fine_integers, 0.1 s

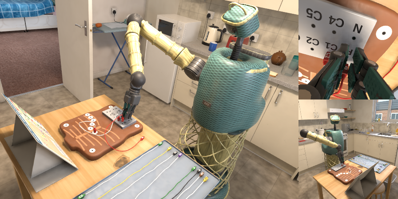R 595 -270 99, 28 4 -96, -11 99 1, 11. Base. Camera 1241 535 846, -61 -60 -51, -75 65 12
59463,-26966,9885,-1559,28496,302,1118,0,0,0

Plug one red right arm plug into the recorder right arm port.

59339,-26985,8651,-1565,28491,302,45,-4,1,-1
